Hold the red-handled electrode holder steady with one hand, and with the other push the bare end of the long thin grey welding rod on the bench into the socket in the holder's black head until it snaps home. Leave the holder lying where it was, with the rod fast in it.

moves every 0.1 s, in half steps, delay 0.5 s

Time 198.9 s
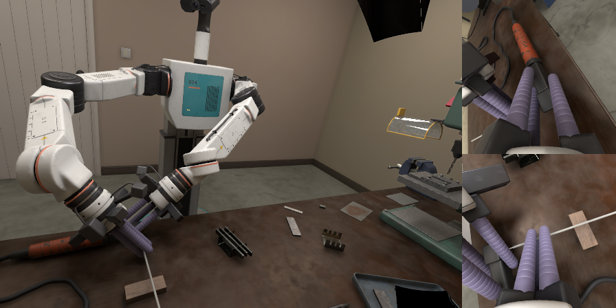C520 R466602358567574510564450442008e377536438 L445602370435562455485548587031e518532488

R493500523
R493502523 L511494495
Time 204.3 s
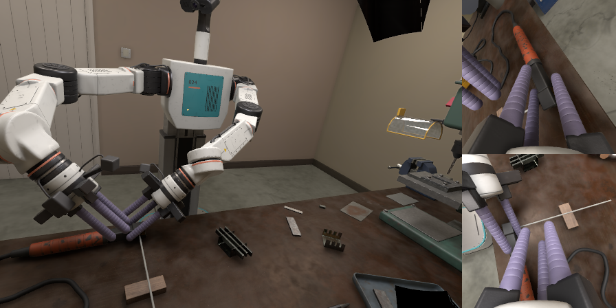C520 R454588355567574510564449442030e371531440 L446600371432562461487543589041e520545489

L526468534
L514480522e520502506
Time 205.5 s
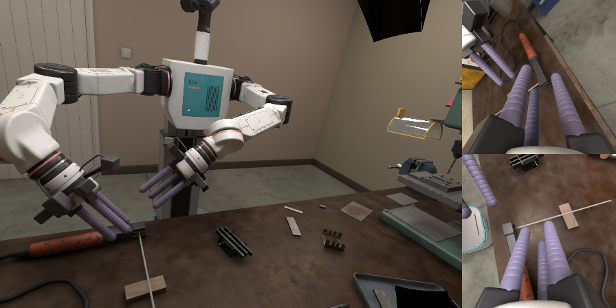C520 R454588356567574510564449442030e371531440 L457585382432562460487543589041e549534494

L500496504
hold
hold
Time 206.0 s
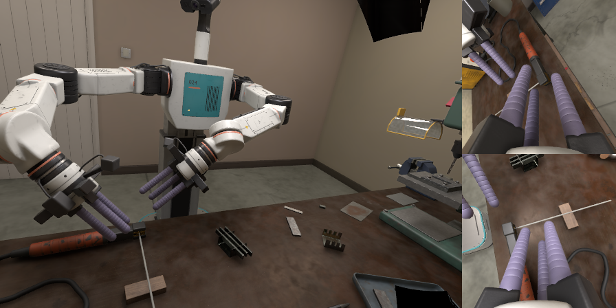C520 R454588355567574510564449442030e371531440 L457585382432562461487543589041e548534493

hold
hold
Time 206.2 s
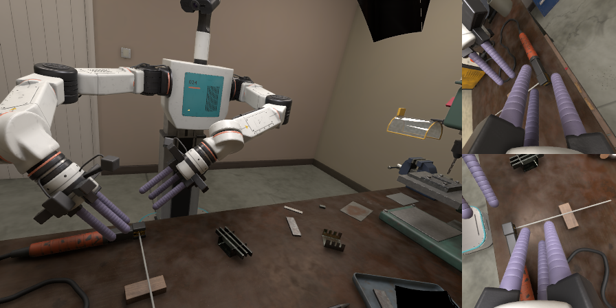C520 R454588355567574510564449442030e371531440 L457585382432562461487543589041e548534493

hold
hold
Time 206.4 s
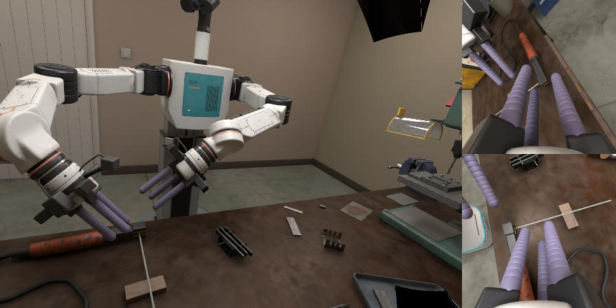C520 R454588356567574510564449442030e371531440 L457585382432562461487543589041e548534493

hold
hold
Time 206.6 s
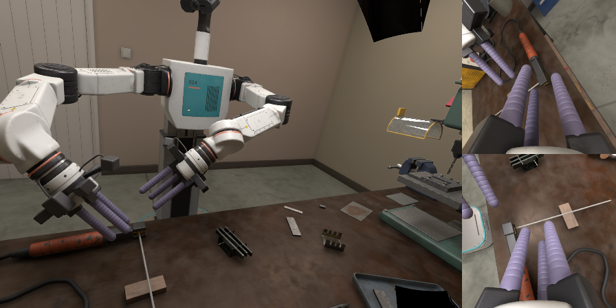C520 R454588355567574510564449442030e371531440 L457585382432562461487543589041e548534493

hold
hold
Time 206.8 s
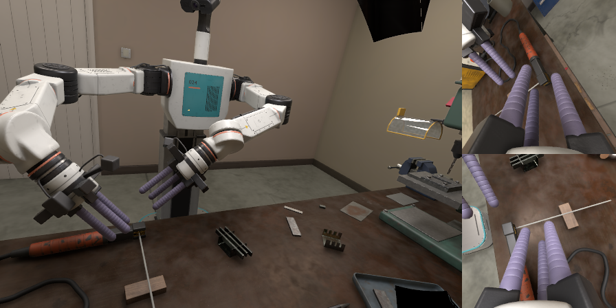C520 R454588355567574510564449442030e371531440 L457585382432562461487543589041e548534493

done
